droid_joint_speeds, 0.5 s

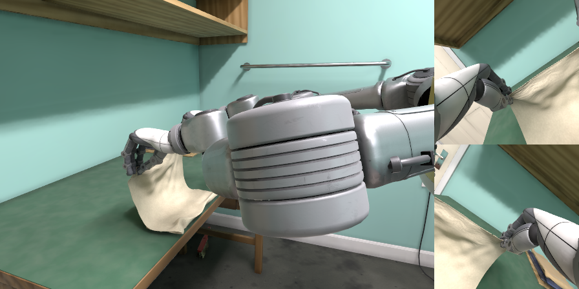R joints 73 37 -76 103 7 -77 92, 765 -14 957, 56 2 -83, 83 3 56, 0, tips 18 47 134, 27 54 136, 6 50 135, -11 51 131. L joints 70 64 -82 111 5 -58 98, 764 210 949, 56 -2 -83, -83 2 -56, 0, tips 18 -45 134, 26 -56 136, 7 -53 136, -11 -51 131. Torso joints 609. Base. Camera 340 742 1171, 37 -90 -25, -93 -38 -1

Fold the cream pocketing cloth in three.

[0.21, 0.09, 0.19, 0.24, 0.48, -0.26, -0.16, 1.00, 0.000, 0.000, 0.000, 0.000, 0.000, 0.000, 0.000, 0.000, 0.000, 0.000, 0.000, 0.000, 0.34, 0.18, -0.01, 0.27, 0.58, -0.12, -0.19, 1.00, 0.000, 0.000, 0.000, 0.000, 0.000, 0.000, 0.000, 0.000, 0.000, 0.000, 0.000, 0.000, 0.001, 0.000, 0.000, 0.000]
